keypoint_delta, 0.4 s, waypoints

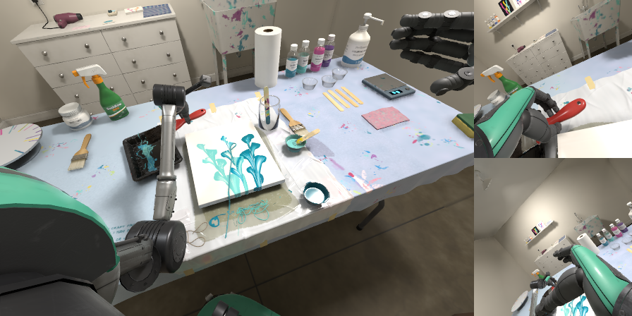R 220 111 255, -99 9 12, 10 -21 97, 96, tips 15 -12 123, 21 106 124, 4 106 125, -13 107 122, -28 104 102. L -206 414 562, 6 97 23, 52 17 -84, 17, tips 14 -30 124, 24 -63 125, 6 -61 125, -10 -42 56, -22 -42 51. Camera 508, -5 75 66, 100 7 0

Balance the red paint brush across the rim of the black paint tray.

R500500500 L421506475495500479508511453t503478492i498511497m499510495r500500501l500500500
